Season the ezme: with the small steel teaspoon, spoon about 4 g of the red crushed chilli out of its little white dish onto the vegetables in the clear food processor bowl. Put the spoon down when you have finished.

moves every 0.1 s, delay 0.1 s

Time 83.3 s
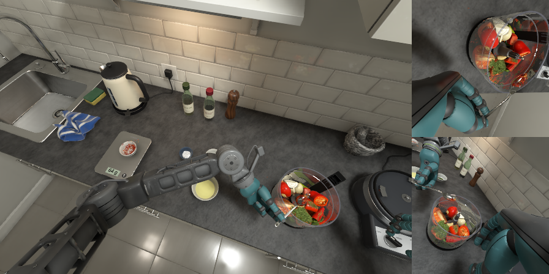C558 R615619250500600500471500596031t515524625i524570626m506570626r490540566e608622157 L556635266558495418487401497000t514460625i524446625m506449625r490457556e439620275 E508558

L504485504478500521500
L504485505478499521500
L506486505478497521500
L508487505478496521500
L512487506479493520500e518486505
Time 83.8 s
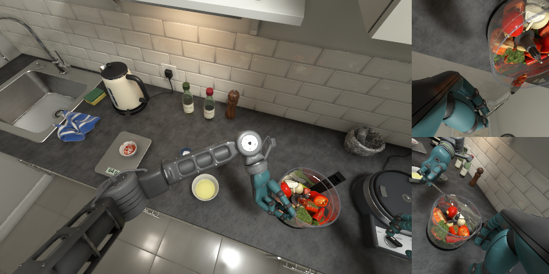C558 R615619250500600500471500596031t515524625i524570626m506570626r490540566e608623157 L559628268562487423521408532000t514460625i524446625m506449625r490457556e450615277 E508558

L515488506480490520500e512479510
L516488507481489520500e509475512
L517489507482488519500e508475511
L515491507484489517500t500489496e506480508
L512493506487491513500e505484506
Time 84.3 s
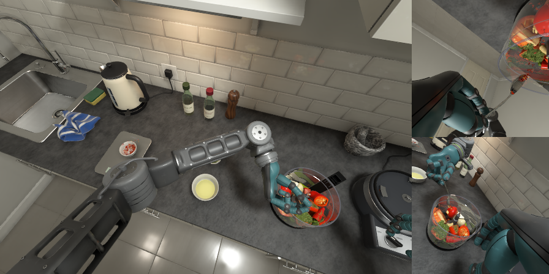C558 R615619250500600500471500596031t515524625i524570626m506570626r490540566e608622157 L568621272580489442542441569000t514460625i524446625m506448625r490457556e457602282 E508558

L508495504491494509500e503488504
L505496502495496506500e502492503
L503498501
hold
L500500499500500500500
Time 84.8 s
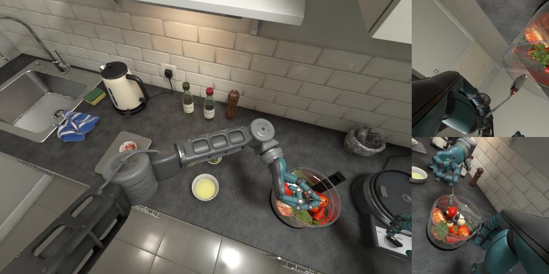C558 R615619250500600500471500596031t515524625i524570626m506570626r490540566e608622158 L571620274586493449543456579000t515460625i524446625m506448625r490457556e458598283 E508558

hold
hold
hold
L497499501501501498500
L493496501503503497500
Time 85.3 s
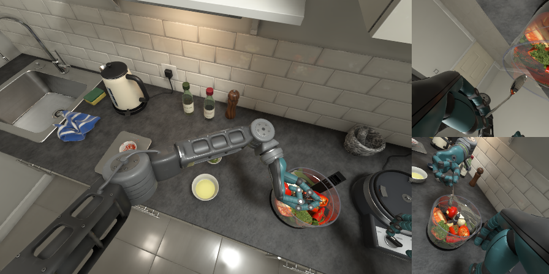C558 R615619250500600500471500596031t515524625i524570626m506570626r490540566e608622158 L571620274586493450543456579000t515460625i524446625m506448625r490457556e458598283 E508558

L488493500506505495500
L482490500509507493500
L474489503512508491500
L466488505513509491500
L458490508513507492500e463489510
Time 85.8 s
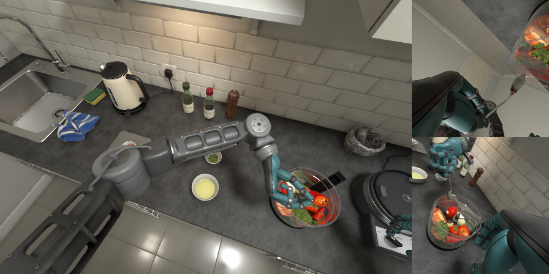C558 R615619250500600500471500596031t515524625i524570626m506570626r490540566e608622158 L561615274579492439544439566000t515460625i524446625m506448625r490457556e449596287 E508558

L452495510512503495500
L445501513510499498500
L442505515507496501500
L439508517506494502500
L438508518506493503500e440491490
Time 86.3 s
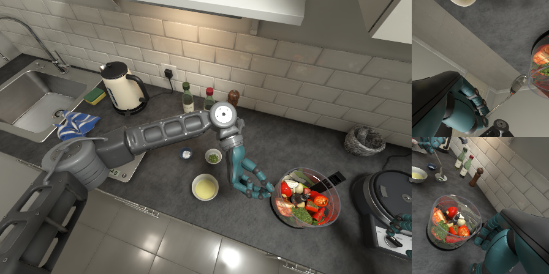C558 R615619250500600500471500596031t515524625i524570626m506570626r490540566e608623157 L537615280578498437541426554000t515460625i524446625m506448625r490457556e426593289 E508558

L437509519506493504500
L437509519506493504500
L438510518506493503500
L438510518506493503500
L438509519506492503500
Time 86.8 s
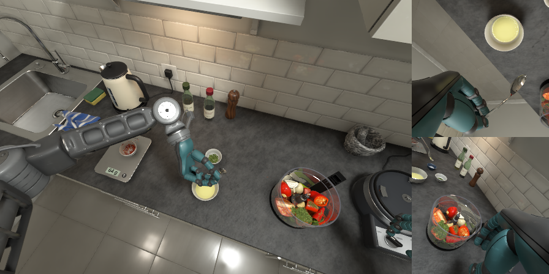C558 R615619250500600500471500596031t515524625i524570626m506570626r490540566e608623158 L505620290586509449538423551000t515460625i524446625m506448625r490457556e396589280 E508558

L438509519506492504500e460487472
L438509518506492504500e464487471
L438509518506493504500e468487471
L439510518506493504500t500490497i498505498
L442511518505493504500
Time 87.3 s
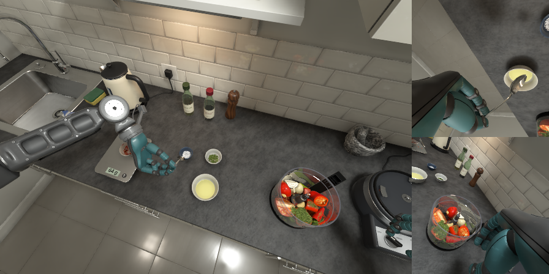C558 R615619250500600500471500596031t515524625i524570626m506570626r490540566e608623157 L472625301591520464536420547000t515460625i524446625m506448625r490457556e375583265 E508558

L446513517504494504500
L450514515504495504500
L454516515503496505500
L457518514502496506500
L461519514502497506500
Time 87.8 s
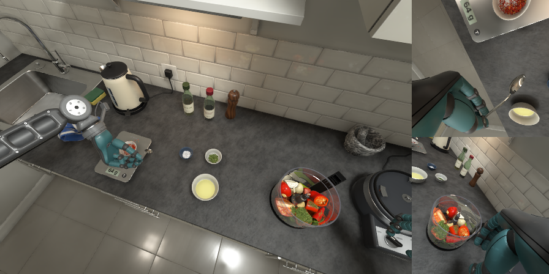C558 R615619250500600500471500596031t515524625i524570626m506570626r490540566e608623157 L442634311592530476538419545000t515461625i523446625m506449625r490457556e366581254 E508558

L462520513502498506500
L464519512502498506500
L466518512501498506500
L471515510501498505500
L477512508501498504500
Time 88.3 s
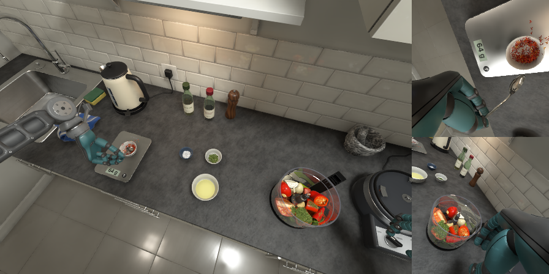C558 R615619250500600500471500596031t515524625i524570626m506570626r490540566e608622158 L423644318590540480544422544000t515461625i523446625m506449625r490457556e366582254 E508558

L484508505e500497500
L490506504501499502500
hold
L499501500500500501500
hold
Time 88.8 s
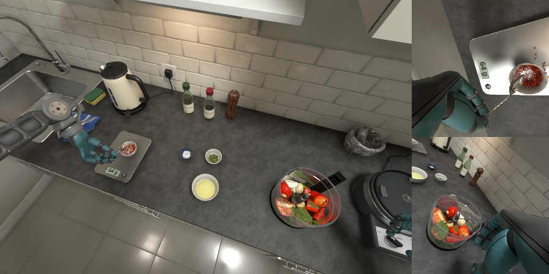C558 R615619250500600500471500596031t515524625i524570626m506570626r490540566e608622158 L417647321589543483546423544000t515461625i523446625m506449625r490457556e366581254 E508558

hold
L499503500
L498507500
L498510500
L499510500
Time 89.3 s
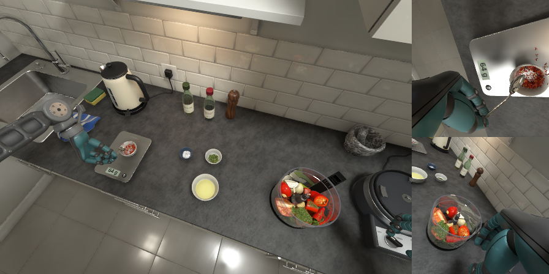C558 R615619250500600500471500596031t515524625i524570626m506570626r490540566e608622158 L416649320588543482546423544000t515461625i523446625m506449625r490457556e367582254 E508558

L499510500
L498511500
L498512500
L499512500
L500509499503500501500
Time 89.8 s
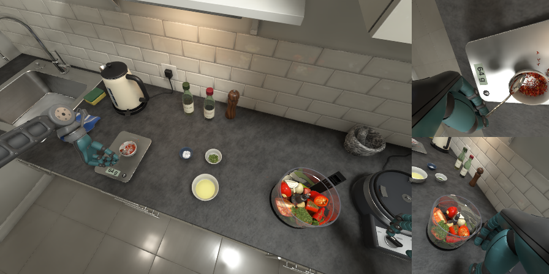C558 R615619250500600500471500596031t515524625i524570626m506570626r490540566e608622158 L415655321589543482546423544000t515461625i523446625m506449625r490457556e368584255 E508558

L502508497506501503500
L503509495511503506500
L505510494513505508500
L506508497511505508500
L506504500507505507500
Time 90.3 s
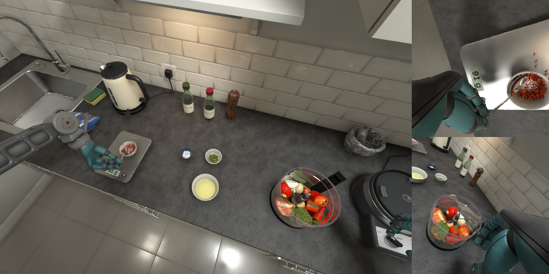C558 R615619250500600500471500596031t515524625i524570626m506570626r490540566e608622158 L417660319584553486555422529000t515461625i523446625m506449625r490457556e364582251 E508558

L506502503504504505500
L506501503502504504500
L506501503501504503500
L506500503501504503500
L506499503500504504500t499489497i500504499
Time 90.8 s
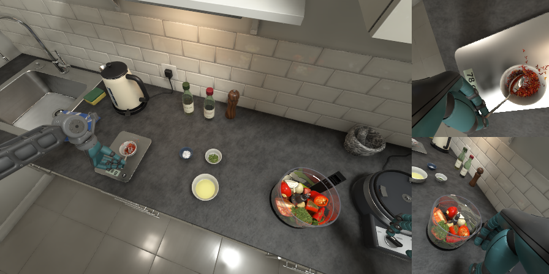C558 R615619250500600500471500596031t515524625i524570626m506570626r490540566e608622158 L420662320578560483562425521000t515461625i523446625m506449625r490457556e366582252 E508558

L506497503499504505500
L505493505496505505500
L502493505495504503500
L501500502502500498500
L499508496510496492500
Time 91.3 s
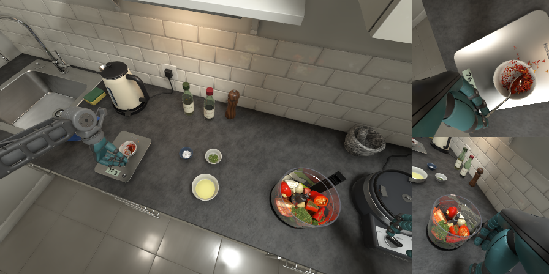C558 R615619250500600500471500596031t515524625i524570626m506570626r490540566e608622158 L422659322572564475569430518000t515460625i524446625m506449625r490457556e369583257 E508558

L498511492513494489500
L498509494511493487500
L499508497509493485500
L498507498507493484500
L497505498505493483500
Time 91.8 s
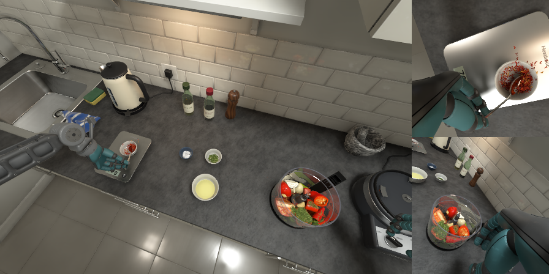C558 R615619250500600500471500596031t515524625i524570626m506570626r490540566e608622158 L422664320587549495550414511000t514461625i524446625m506449625r490457556e362582245 E508558

L498504499504493482500
L498504499503492481500
L498504500502492481500
L498502500501493483500
L498502500501494487500
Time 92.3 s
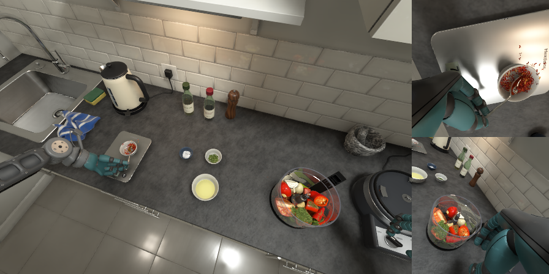C558 R615619250500600500471500596031t515524625i524570626m506570626r490540566e608622158 L421665320598519510518402511000t514461625i524446625m506449625r490457556e360584241 E508558

L498501499502496491500
L498500498503497495500
L498499497505498497500
L498498496506499498500
L499497495508499499500
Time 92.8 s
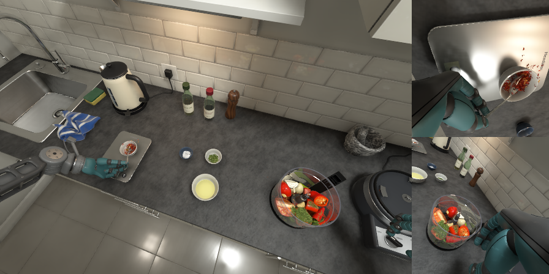C558 R615619250500600500471500596031t515524625i524570626m506570626r490540566e608622158 L420664320599506516505400507000t514461625i524446625m506449625r490457556e359584239 E508558

L498495496511499499500
L497494496512500500500
L497493497513500501500
L498493498514501501500
L497493498515503501500
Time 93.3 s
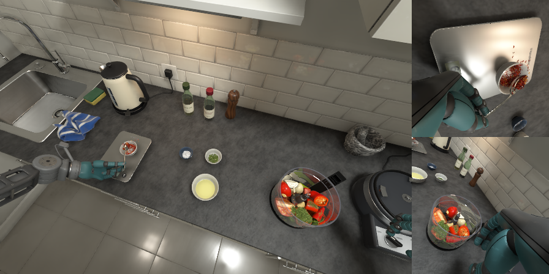C558 R615619250500600500471500596031t515524625i524570626m506570626r490540566e608622158 L419661318598502518504401485000t514461625i524446625m506449625r490457556e357580233 E508558

L493494499515508501500
L488494501515512501500
L487494503515513501500
L489494503515513500500
L492494503515511500500
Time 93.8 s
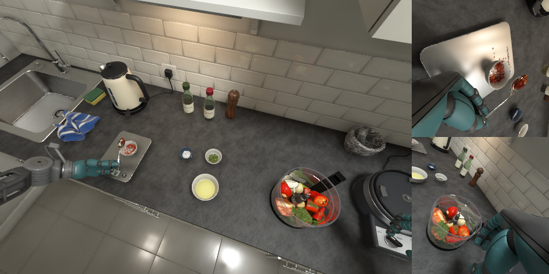C558 R615619250500600500471500596031t515524625i524570626m506570626r490540566e608622158 L414658317600500501501409459000t514461625i524446625m506449625r490457556e357581234 E508558

L493494504515508499500
L494492503513506499500
L495490502510506499500e500507496
L496486502504505499500e500502498
L496483501499505500500
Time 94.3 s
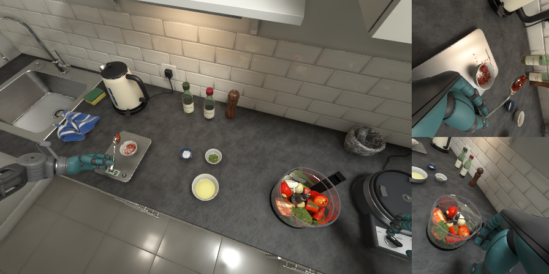C558 R615619250500600500471500596031t515524625i524570626m506570626r490540566e608623158 L411654318599500487492421440000t514461625i524446625m506449625r490457556e358584234 E508558

L496478500494504501500
L496479498491503501500t500489496
L498487498493502501500
hold
L500499500
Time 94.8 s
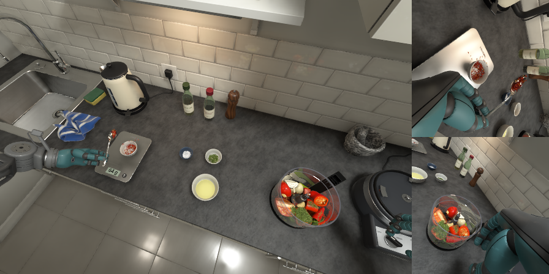C558 R615619250500600500471500596031t515524625i524570626m506570626r490540566e608623157 L409645318598500481490415449000t515460625i524446625m506449625r490457556e357580234 E508558

hold
hold
hold
hold
L506499498
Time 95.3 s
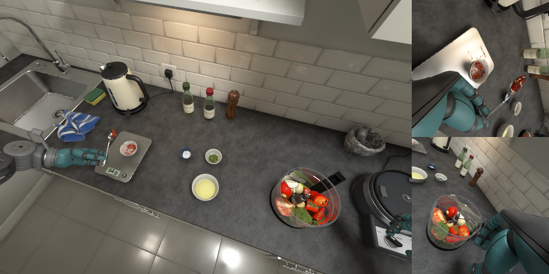C558 R615619250500600500471500596031t515524625i524570626m506570626r490540566e608623157 L409645318598500481490415449000t515460625i524446625m506449625r490457556e357580234 E508558

L512498496500501499500
L522497492499503499500
L531496488498504499500
L542494484497505499500
L550493480497506498500
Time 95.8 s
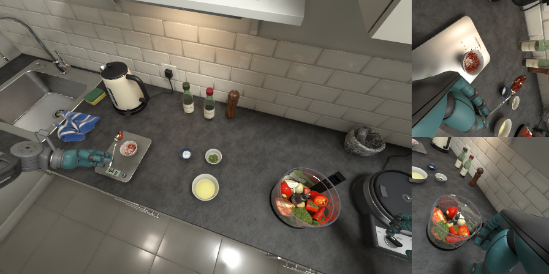C558 R615619250500600500471500596031t515524625i524570626m506570626r490540566e608623157 L420644313597498477487414451000t515460625i524446625m506449625r490457556e357579233 E508558

L555492478496506498500
L556492478496506498500
L557492478497506498500
L558493479497507498500
L558495480497508499500
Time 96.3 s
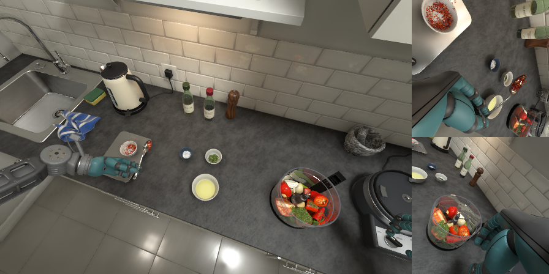C558 R615619250500600500471500596031t515524625i524570626m506570626r490540566e608622157 L449639301594493467479412458000t515460625i524446625m506449625r490457556e358583235 E508558

L558496481497509500500
L559498481498509500500e514523523
L559500482498509501500
L560501482499510501500
L560501482499510501500
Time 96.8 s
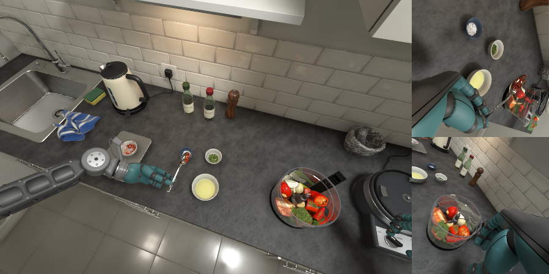C558 R615619250500600500471500596031t515524625i524570626m506570626r490540566e608622158 L479637290587491452473410466000t515460625i524446625m506449625r490457556e366596247 E508558

L560501483498510501500
L559501483498510501500i498505498
L560501483499510501500e542520535
L560501482499510501500
L560501483499510502500
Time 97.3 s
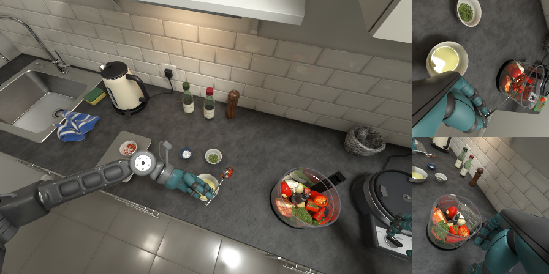C558 R615619250500600500471500596031t515524625i524570626m506570626r490540566e608622158 L511638280577491436468409474000t515460625i523446625m506449625r490457556e387608264 E508558

L560501483498510502500
L560501483499510501500
L559501483498510502500e559507523
L554499484496509504500
L547496487494508506500
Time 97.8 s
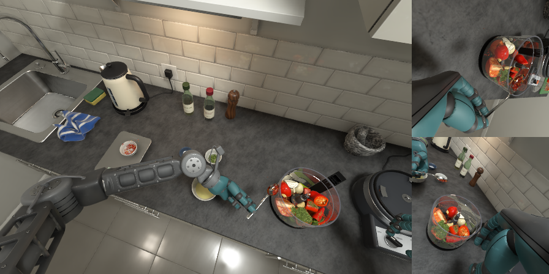C558 R615619250500600500471500596031t515524625i524570626m506570626r490540566e608622157 L541638270563490423467407484000t515460625i523446625m506449625r490457556e417614277 E508558

L536494491491506510500
L527491495488505514500
L516488500484503519500
L509486503482502522500
L504485504480502523500
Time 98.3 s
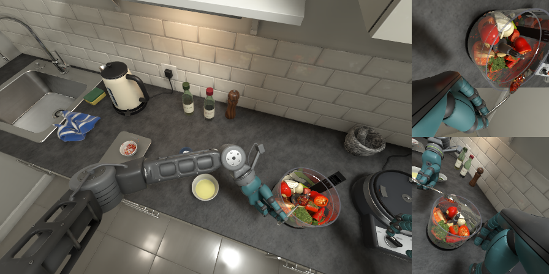C558 R615619250500600500471500596031t515524625i524570626m506570626r490540566e608622157 L556634267558488420491401508000t515460625i523446625m506449625r490457556e438608283 E508558

L504484504480501523500
L506485504480499523500e525485504
L509486505480496522500e524486503
L512487506479493522500
L514488507479491521500
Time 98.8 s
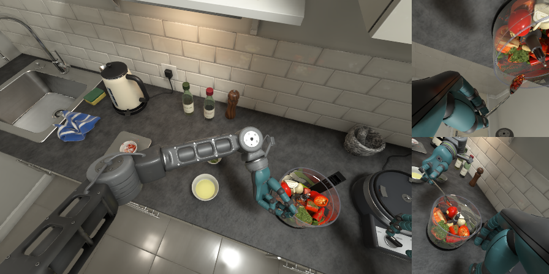C558 R615619250500600500471500596031t515524625i524570626m506570626r490540566e608622157 L560626269566485426529415543000t515460625i523446625m506449625r490457556e451601284 E508558

L516488507481489520500
L517489507482488519500
L516491506484489517500
L513493505487491513500
L509494504491494509500
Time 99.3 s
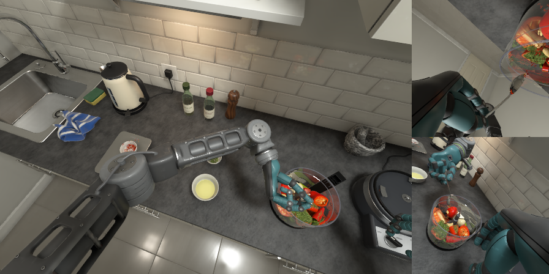C558 R615619250500600500471500596031t515524625i524570626m506570626r490540566e608623157 L568621273582490443543444571000t515460625i523446625m506449625r490457556e457600283 E508558

L505497502495496506500
L502498501498498503500
L500500500499499501500
L500500500
hold
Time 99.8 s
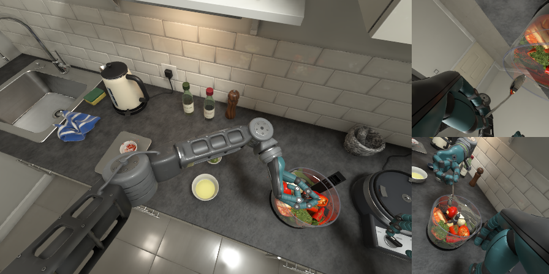C558 R615619250500600500471500596031t515524625i524570626m506570626r490540566e608623157 L571620275586493450543456579000t515460625i523446625m506449625r490457556e458600283 E508558

hold
hold
L497499500502501498500
L494496500504503497500
L488493500506505495500
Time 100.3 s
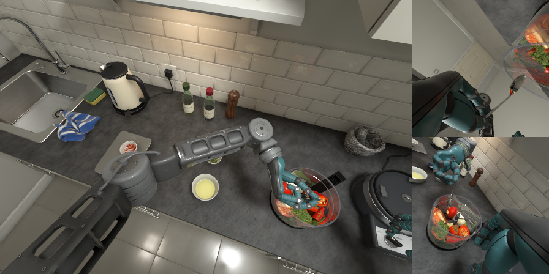C558 R615619250500600500471500596031t515524625i524570626m506570626r490540566e608623157 L570620274586493449543454578000t515460625i523446625m506449625r490457556e457599283 E508558

L483490500509507493500
L474489502512509491500e480490509
L467488503513509491500e472488510
L459491506512506492500e463491510
L453495509511503495500
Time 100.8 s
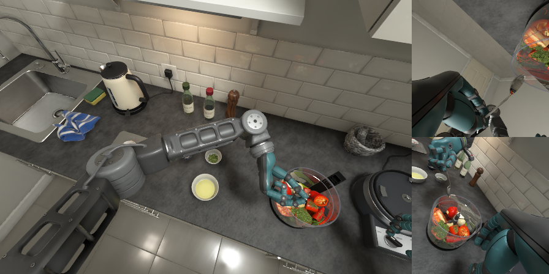C558 R615619250500600500471500596031t515524625i524570626m506570626r490540566e608622157 L557614275577492437544435562000t515460625i523446625m506449625r490457556e444595288 E508558

L446500513510500498500
L442504516508497501500
L439507518507494502500
L438509519506493503500e439493489
L437509519506492503500e441491485
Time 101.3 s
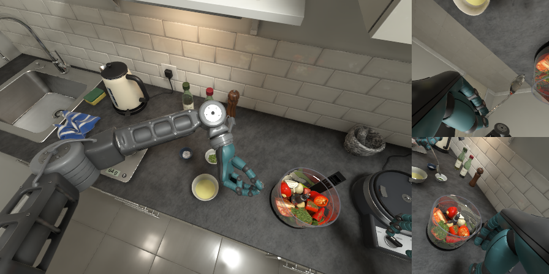C558 R615619250500600500471500596031t515524625i524570626m506570626r490540566e608623157 L528616283580501440540425552000t515460625i523446625m506449625r490457556e414593286 E508558

L438510519506492504500e446491482
L438510518506493504500e449491478
L438509519505493504500e453489476
L438509519506492503500
L438510519506492503500
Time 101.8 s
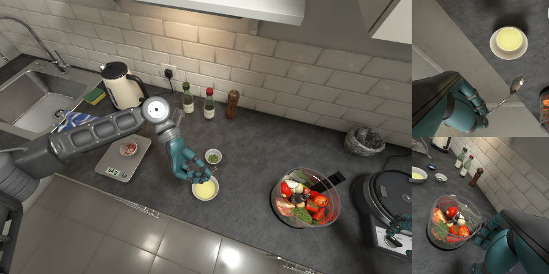C558 R615619250500600500471500596031t515524625i524570626m506570626r490540566e608623157 L495622294588513453538422550000t515460625i523446625m506449625r490457556e387587274 E508558

L438510518506493503500t499489496i500504498m500506496
L438509519506493504500
L440509518506493504500
L442511518505493504500
L446513517504494504500
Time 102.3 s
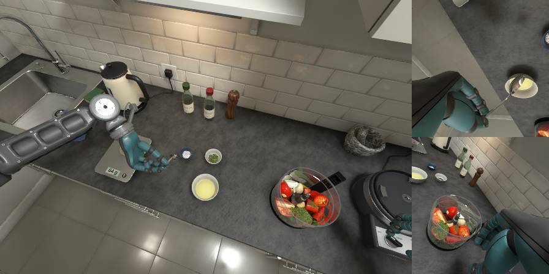C558 R615619250500600500471500596031t515524625i524570626m506570626r490540566e608623158 L463627305592522468536419546000t515460625i523446625m507449624r490457556e371583260 E508558

L449514516504495505500
L454516515503496505500e491493488
L458518514502496506500
L461519514502497506500
L462520513502497506500
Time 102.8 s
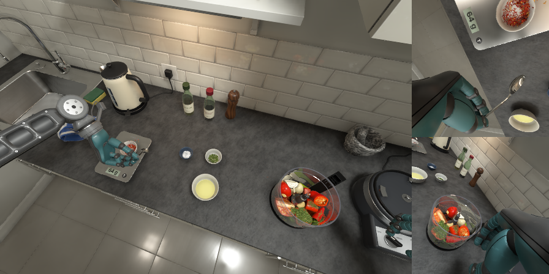C558 R615619250500600500471500596031t515524625i524570626m506570626r490540566e608623157 L438636314592532477539420545000t515460625i524446625m507449624r490457556e366581254 E508558

L464519512502498506500
L466518512501498506500
L471515510501498505500
L477512508501498504500
L484508505501499503500
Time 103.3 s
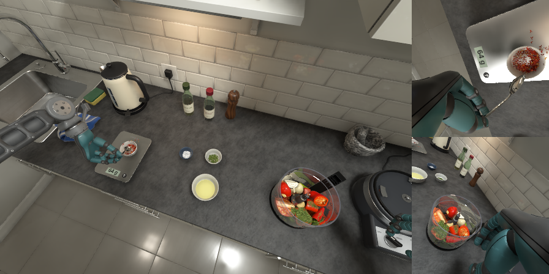C558 R615619250500600500471500596031t515524625i524570626m506570626r490540566e608623157 L421645320589541481545422544000t515460625i524446625m507449624r490457556e367582254 E508558

L490505504
hold
L499501501500499501500
hold
hold
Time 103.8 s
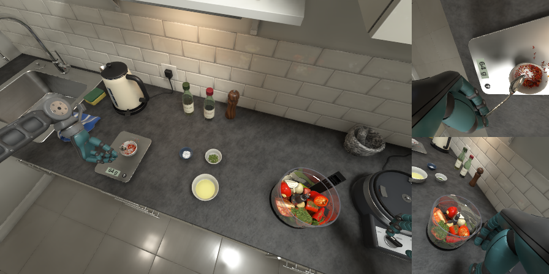C558 R615619250500600500471500596031t515524625i524570626m506570626r490540566e608623157 L417647321589543482546423544000t515460625i524446625m507449624r490457556e367583254 E508558

L499504500
L498507500
L498510499
L498510500
L498510500
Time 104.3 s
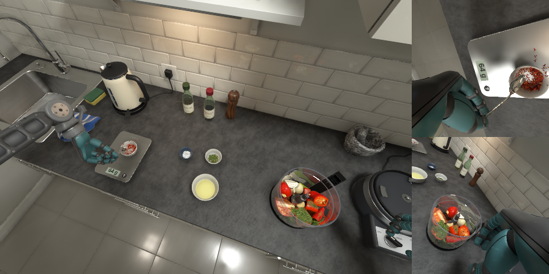C558 R615619250500600500471500596031t515524625i524570626m506570626r490540566e608623157 L416651321589543483546423545000t515460625i524446625m507449624r490457556e367584255 E508558

L498510500
L499511500
L500512500501501500500
L501510498503501501500
L501508497506501503500
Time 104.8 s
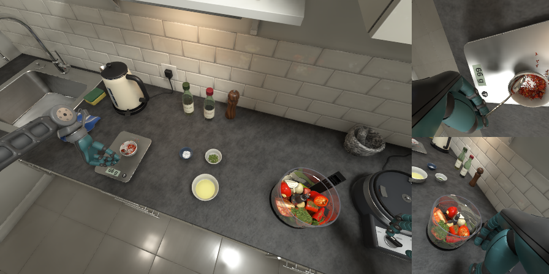C558 R615619250500600500471500596031t515524625i524570626m506570626r490540566e608623157 L416656321588543482546423543000t515460625i524446625m507449624r490457556e368585255 E508558

L503508496510503506500
L505509496512505509500
L506508497511505509500
L507505499508505507500
L506503501505504505500
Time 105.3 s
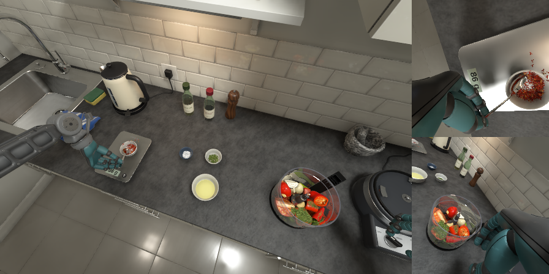C558 R615619250500600500471500596031t515524625i524570626m506570626r490540566e608623157 L417661319582555485557423528000t515460625i523446625m507448624r490457556e365584251 E508558

L506502503503504503500
L506500504501503502500
L506498504499503503500
L506497504498504504500t500489496m499506497e506498510
L506497503498505505500
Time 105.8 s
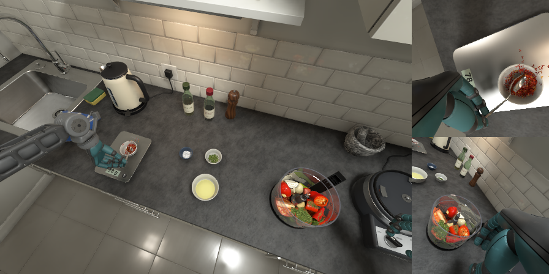C558 R615619250500600500471500596031t515524625i524570626m506570626r490540566e608623157 L421661321577562482564426520000t515460625i523446625m507448624r490457556e367584254 E508558

L504494505497505505500
L503494504496504503500
L501500501502500497500
L499507496510496491500
L497511493513494488500
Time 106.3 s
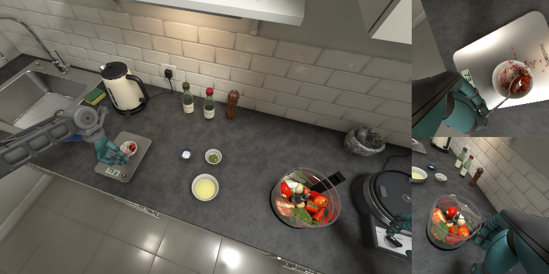C558 R615619250500600500471500596031t515524625i524570626m506570626r490540566e608623157 L422660322575563478566427517000t515460625i524446625m506448624r490457556e367583254 E508558

L498510494513493487500
L499508497511493486500
L498508497509493485500
L498506498506493484500
L499504498504493482500
